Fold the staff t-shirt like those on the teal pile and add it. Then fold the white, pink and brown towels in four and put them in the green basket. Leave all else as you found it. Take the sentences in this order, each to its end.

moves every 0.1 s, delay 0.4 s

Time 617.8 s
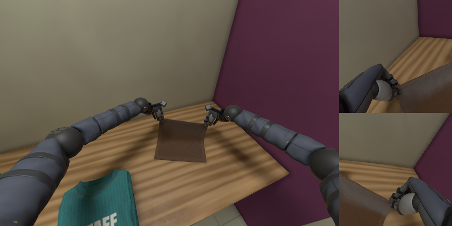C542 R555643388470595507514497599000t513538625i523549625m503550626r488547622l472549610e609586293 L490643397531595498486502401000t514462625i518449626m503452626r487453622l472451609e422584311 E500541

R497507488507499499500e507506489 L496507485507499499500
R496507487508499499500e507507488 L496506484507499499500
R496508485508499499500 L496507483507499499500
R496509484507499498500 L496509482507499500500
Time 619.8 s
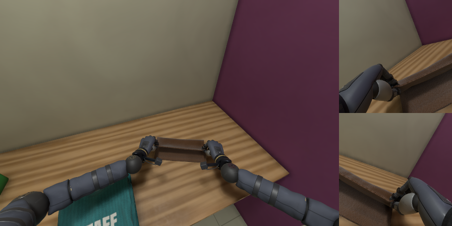C542 R549663357480585549507451587000t514538625i523549625m503550626r488547622l472549610e615611260 L483662362529585545493549413000t514462625i518449626m503451626r487453622l472451609e402616275 E500541

R499510491502501499500 L499510491e501505492
R500509493502501499500 L499509492502500501500
R499506496 L499506496
hold
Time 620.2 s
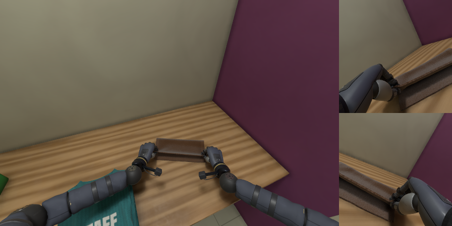C542 R549668352481582553507447584000t514538625i523549625m503550626r488547622l472549610e613614255 L482667357528582549493553415000t514462625i518449626m503451626r487453622l472451609e403620269 E500541

hold
hold
R501500502i497489495 L499500500
R501500503t503513495i498495498m502498498r499505500l499504500 Lt502486495i502508497m501501498r500496500l499496500
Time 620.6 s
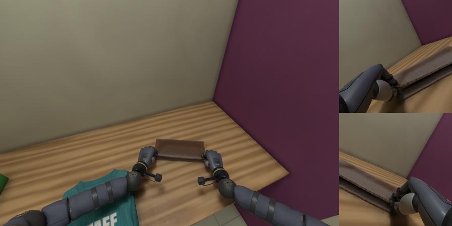C542 R548670350482582555507445583000t514538625i523549625m503550626r488547622l472549610e612616253 L482670355527582551492554416000t514462625i518449626m503451626r487453622l472451609e403621267 E500541

R501500503t502500498i499507500m501508499r499513501l499510500 Lt501499498i503494500m501491499r500489500l499490501
Rt502490500i499513501m501512500r500516500l500516500 Lt501509499i502486501m501487500r500484501l500484501
Rt501488500i499515499m500513499r501511500 Lt500510499i501487499m500487499r501490500l500488500
Rt500489501i499512499m500510500r501508499l500507500 Lt500510500i500490499m500489500r500491500l501494499
Rt500496500i500505499m500505499l500505500 Lt500504500i500497499m500495499l501496499
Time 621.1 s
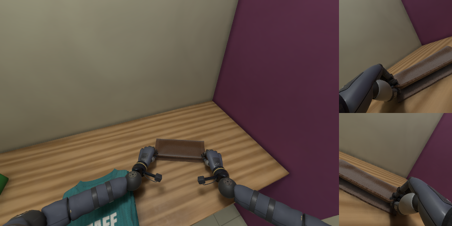C542 R549670351482582555507445583000t514539624i522552626m504552626r487552622l472553609e612616254 L482670355527582551492554416000t515462625i520447626m504449626r487449622l471447610e403621267 E500541

Ri500501500m500501500r500503500 Lm500498500
hold
hold
R506501497i500499500 L493500499
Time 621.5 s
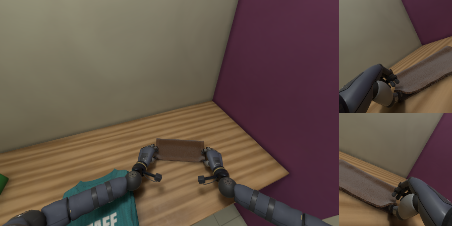C542 R549670351482582555507445583023t515528624i521566625m504566625r488565621l472566610e612616254 L482670355527582551492554416022t515472624i521434625m504435625r488435622l472435609e403621267 E500541

R512500495 L485500499
R517499493 L479499498
R518497492 L478497498
R517496491499500500500 L483495499499501500500
R516495491498500500500 L488494500497503500500
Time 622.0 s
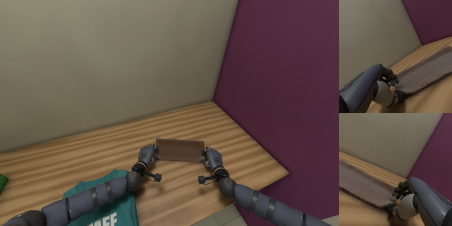C542 R550670350482582555507445583022t515528624i521565625m504565625r488566622l472568610e614615252 L480670355527582551492554416022t515472624i521434625m504435625r487434622l473432609e401620266 E500541

R514492492497501499500 L492490500495505501500
R512490492496501499500 L494487500494505501500
R509487492496500499500e514481502 L496486500494505501500e485477515
R507486493496500499500 L497485501495505502500
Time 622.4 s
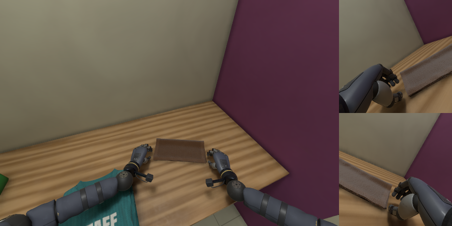C542 R558668347482582554507446584022t515528624i521565625m504565625r488566622l472568610e619610249 L472668354527582550491553416022t515472624i521435625m504435625r487434622l473432609e394616264 E500541

R505487495497501499500 L499486501496505502500
R503490496497501499500 L500489501497504501500
R502494498 L499493501498502500500
R500498500
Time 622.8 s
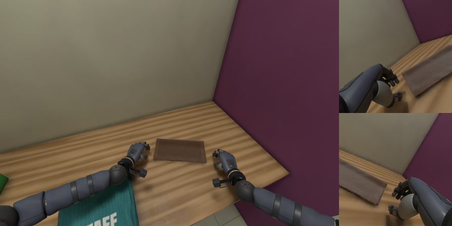C542 R563663343484585550507450587022t515528624i521565625m504565625r488566622l472568610e625602249 L470662354529587541484546413022t515472624i521435625m504435625r487434622l473432609e388607270 E500541

hold
hold
R501499499 L503497501498501501500t500504500i500496500m500495500r500495500l500495500
R501498499499501499500 L505493502496501502500t500510500i500490500m500490500r500490500l500490500
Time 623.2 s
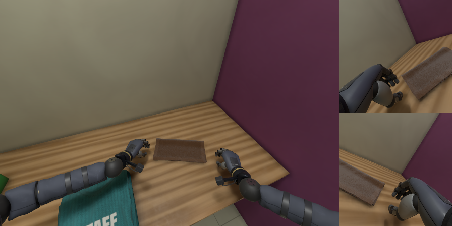C542 R564660342485587547508453588022t515528624i521565625m504565625r488566622l472568610e627600249 L469658354530588536480543412022t515472624i521435625m504435625r487434622l473432609e386603272 E500541

R502498498 L506489504495502503500
R502497498499501499500 L506489504494503503500
R503497498499501498500 L506488504493503504500l500498500
R502496498499502498500 L507488504493503504500
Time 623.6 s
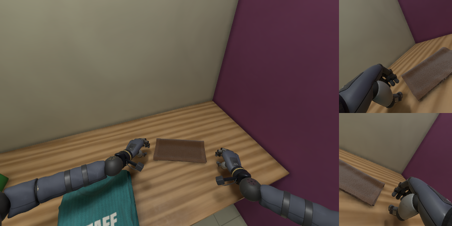C542 R564659342486587547508454588022t515528624i521565625m504565625r488566622l472568610e627600249 L470657355530589534479541411026t515474624i521433625m504432625r487432622l473430609e386602273 E500541

R503496497498502498500 L509487504493504504500
R503496497498502498500 L509487505492504505500
R503495497498502498500 L510487506491504505500
R503495497498502498500 L511489506490504505500
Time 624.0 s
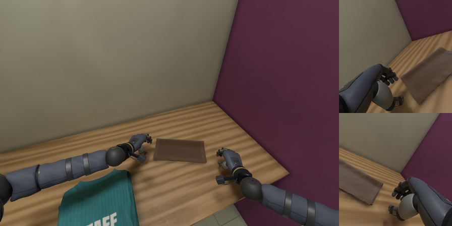C542 R565657341489588546509455589022t515528624i521565625m504565625r488566622l472568610e628598249 L473652356525594523473530409042t515482624i521425625m504425625r487424622l473422609e387593283 E500541

R504495496498502497500 L512491506490504505500e515477525
R504494496498502497500 L513493506491505505500
R504493496498502497500 L513495506494508506500
R504493495498502497500 L514498505496512506500
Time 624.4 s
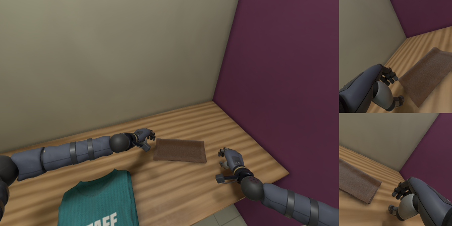C542 R567655339493590543510457590022t515528624i521565625m504565625r488566622l472568610e629596250 L477646358520598509466516407042t515482624i521425625m504425625r487424622l473422609e390584292 E500541

R505493495498502497500 L516498505498515505500
R505493495498502498500 L517499505499516505500
R505493496498503497500 L518499505499516505500
R504492495498502497500 L519499504499516506500
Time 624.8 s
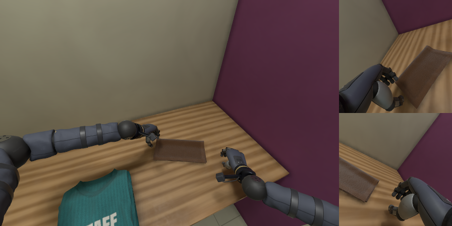C542 R569652337498591541511460591022t515528624i521565625m504565625r488566622l472568610e630594250 L483644360512599498454504411042t515482624i521425625m504425625r487424622l473422609e397577301 E500541

R505492495498502498500 L519499503499516506500
R506492495498501499500 L518500503499516506500
R506491494498500500500 L518500504499517505500e524494512
R506491494498500500500 L518500503499517505500
